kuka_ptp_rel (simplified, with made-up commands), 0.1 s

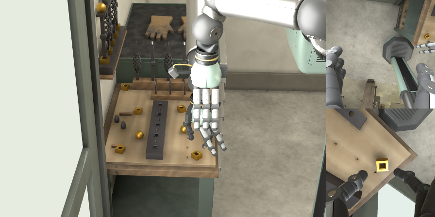R joints 92 -2 -127 97 -53 -2 54, 412 24 941, 0 -1 -100, -68 73 0, 47, tips 0 -33 145, 23 101 130, 0 31 146, -23 101 130. L joints 154 58 -141 127 -78 27 -123, 410 340 1261, 0 0 -100, 0 -100 0, 126, tips 0 76 145, 23 -74 147, 0 -74 147, -23 -74 147. Torso joints 917. Base. Camera 479 1578 2025, 3 -85 -52, -100 -3 -1

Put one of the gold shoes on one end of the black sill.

R: PTP_REL {A1 -0.80, A2 -0.23, A3 0.28, A4 -0.87, A5 -0.32, A6 -0.27, A7 -0.45}
R: GRIP(47.2)
